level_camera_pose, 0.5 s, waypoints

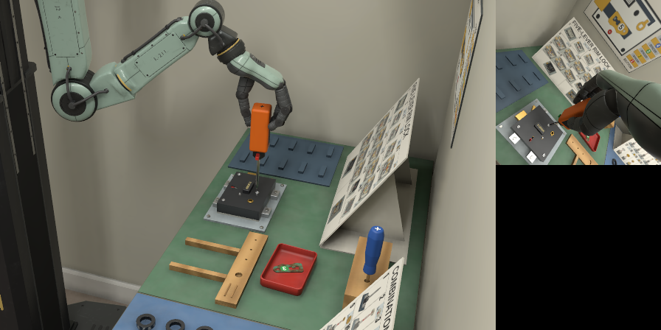R 57 668 1307, 1 99 -12, 100 -2 -4, 34, tips 20 29 149, 28 82 150, 5 82 149, -17 79 144. Base. Camera 899, 2 52 86, 100 -4 0
R514667577501599488600498496034t500500500i500500500m500500500r500500500 B500500500

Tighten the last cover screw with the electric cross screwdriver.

R514670576501599488600498496018t497531490i499481494m501492497r501493499 B500500499
